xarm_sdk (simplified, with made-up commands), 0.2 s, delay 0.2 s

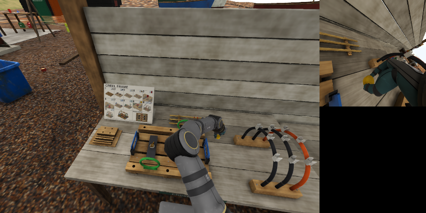R 567 -124 149, 1 0 -100, 51 -86 0, 12, tips 13 22 104, 12 55 105, 6 37 53. Base. Camera 24 170 816, 75 10 -65, 13 -99 0
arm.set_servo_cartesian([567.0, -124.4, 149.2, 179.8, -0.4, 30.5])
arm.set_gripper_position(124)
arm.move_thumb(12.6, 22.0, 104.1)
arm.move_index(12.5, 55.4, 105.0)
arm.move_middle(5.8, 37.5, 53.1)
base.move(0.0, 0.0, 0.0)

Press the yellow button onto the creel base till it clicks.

arm.set_servo_cartesian([473.4, -38.9, 147.7, 180.0, 0.2, 25.1])
arm.set_gripper_position(0)
arm.move_thumb(16.6, 51.8, 91.3)
arm.move_index(18.4, 26.0, 91.1)
arm.move_middle(5.8, 37.1, 53.3)
base.move(0.1, 0.0, 0.0)
